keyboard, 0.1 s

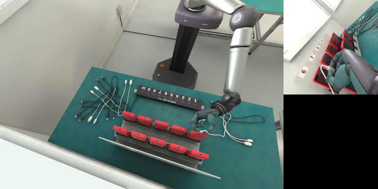R 219 583 104, -33 0 -94, -94 6 33, 2, tips 17 34 107, 18 57 109, 7 45 63, -10 43 56, -22 42 51. Base. Camera 754, -5 89 45, 100 6 0

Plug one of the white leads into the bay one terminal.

> x2
